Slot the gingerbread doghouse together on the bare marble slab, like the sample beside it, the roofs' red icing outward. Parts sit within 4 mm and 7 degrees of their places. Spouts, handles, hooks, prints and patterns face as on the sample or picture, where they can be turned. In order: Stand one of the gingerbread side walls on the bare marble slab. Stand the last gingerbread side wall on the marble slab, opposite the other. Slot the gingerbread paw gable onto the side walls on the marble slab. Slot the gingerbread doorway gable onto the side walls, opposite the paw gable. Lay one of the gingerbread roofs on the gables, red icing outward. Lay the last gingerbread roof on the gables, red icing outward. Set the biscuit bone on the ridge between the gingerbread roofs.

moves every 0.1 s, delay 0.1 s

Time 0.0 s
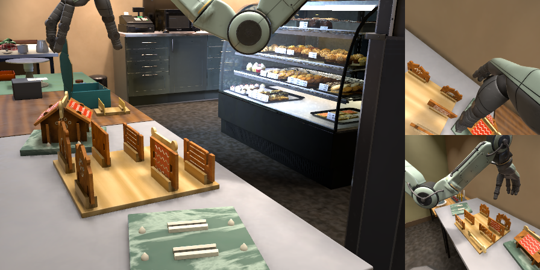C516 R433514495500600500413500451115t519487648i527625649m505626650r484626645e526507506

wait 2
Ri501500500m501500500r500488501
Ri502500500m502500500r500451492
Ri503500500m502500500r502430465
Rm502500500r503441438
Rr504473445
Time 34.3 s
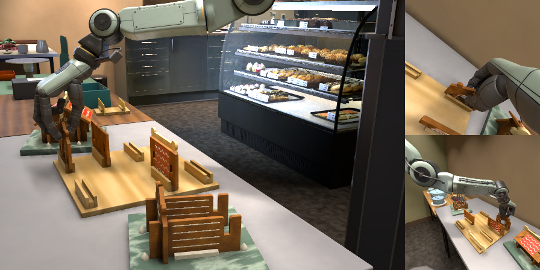C516 R418562483500600500412500453008t520542649i531569650m508570650r487548580e527485500

Rt500504500i500494500m500495500
Rt500499500i500500499m500495500
R500501500t500502499i499497499m500500499
Rt500507498i499496499m500499499r500500498
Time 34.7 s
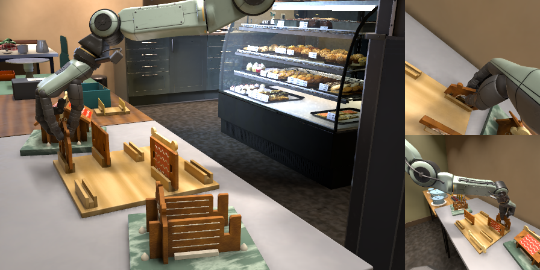C516 R418562483499600500412500453005t520542649i531566650m508565650r487548580e527485500

R500500500t501512497i499494499m500498499r500500496
R501496500m500497499
R501491500i499494497m500496498r500500496
R503481497500501500500i499493497r500500497
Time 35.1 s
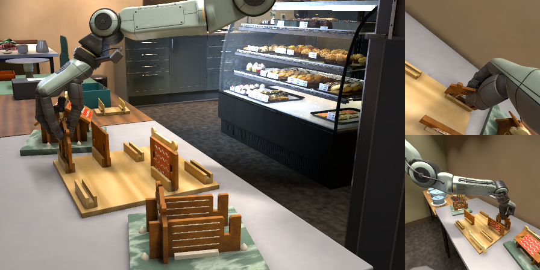C516 R419562483500600500412500453003t520544649i531566651m508567650r487549576e527485500

R507474493r500500497
R515474486500501500500i498494498r500501497
R521476479500502500500
R527479474500503499500r500501497
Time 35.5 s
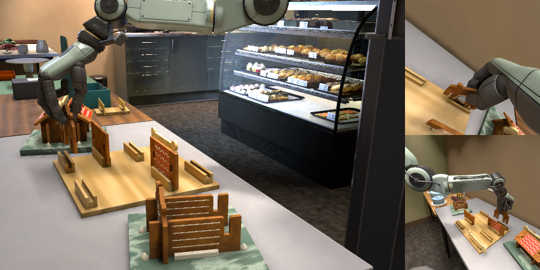C516 R423551479499600500411499454003t520544649i531565650m508567650r486549572e533490498

R532481469500503499500
R536484466500503499500r500501497
R537487465500504499500
R537489464500504500500
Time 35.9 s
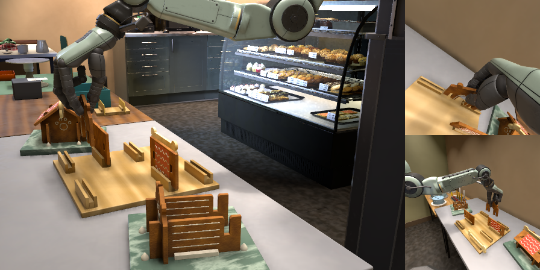C516 R438543465499600500409499459003t519544649i531565650m508567650r486550569e546498493

R537491464500503500500r500501499
R537492464499503499500
R537493464499504499500
R537494464500504499500
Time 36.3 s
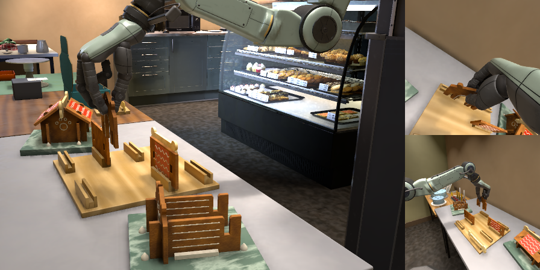C516 R454539450499600500406499465003t519544649i531565650m508567650r486551568e560504489

R537495464500503499500
R538497464500503499500
R538498464500504499500
R537498464500504499500
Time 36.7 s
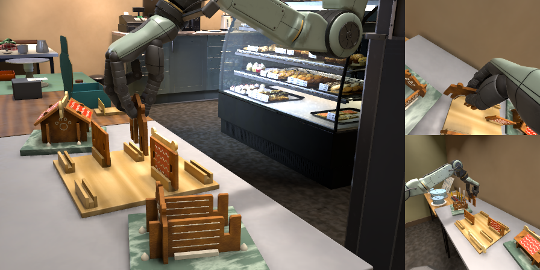C516 R471537434499600500405499470003t519544649i531565650m508567650r486551567e570507486

R537499465500503499500
R537501464499503499500
R537502464499503499500
R537504465500503500500
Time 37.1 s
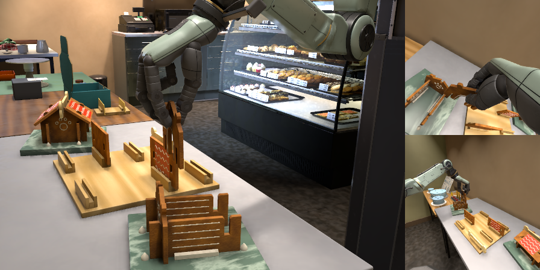C516 R488537418500600500403500476003t519544649i531565650m508567650r486551567e577508484

R536507466500503500500
R531510470500503499500
R524512477500503499500
R515513485
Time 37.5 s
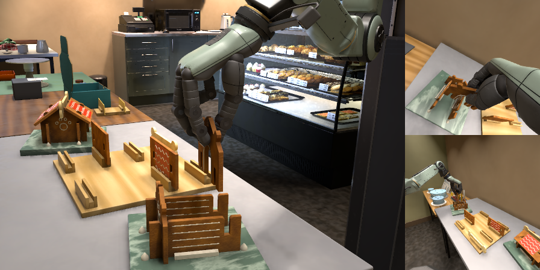C516 R503540404499600500402500481003t519544649i531565650m508567650r486551567e581508481

R507511493t502510497i499495499m499495498
R503507498
hold
hold
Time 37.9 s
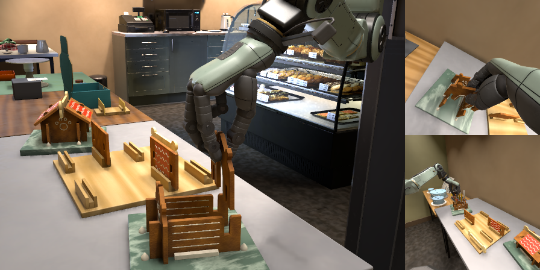C516 R506544401500600500402500482003t520544649i531565651m508566650r486551567e582508480

R500500500499500500500
R500504500
R500507501498501502500
R501512501497502503500
